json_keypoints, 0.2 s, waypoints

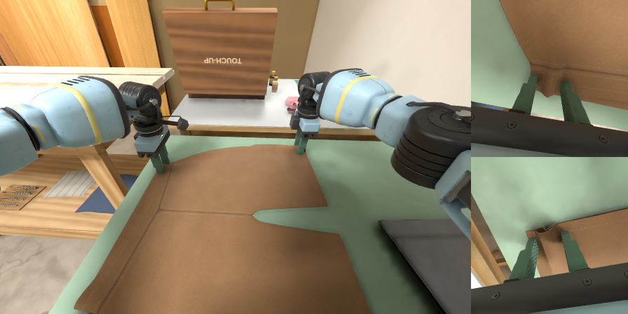R 711 -307 14, -1 0 -100, -98 19 1, 35. L 684 145 15, 1 0 -100, -98 19 -1, 34. Base. Head -9 39. Camera 237 -12 385, 77 -12 -63, -15 -99 0
{"right": {"points": [712.1, -306.9, 134.3, 738.1, -311.8, 14.0, 684.2, -301.2, 14.5]}, "left": {"points": [682.8, 145.5, 135.5, 657.2, 150.5, 15.3, 710.3, 140.1, 15.7]}, "base": [0.0, 0.0, 0.000], "head": [-0.150, 0.681]}

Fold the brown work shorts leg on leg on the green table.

{"right": {"points": [704.7, -306.4, 129.3, 721.4, -309.7, 9.1, 685.0, -302.6, 9.5]}, "left": {"points": [676.8, 148.2, 132.5, 658.7, 151.2, 12.5, 695.2, 144.0, 12.6]}, "base": [-0.6, -0.1, 0.000], "head": [-0.145, 0.698]}
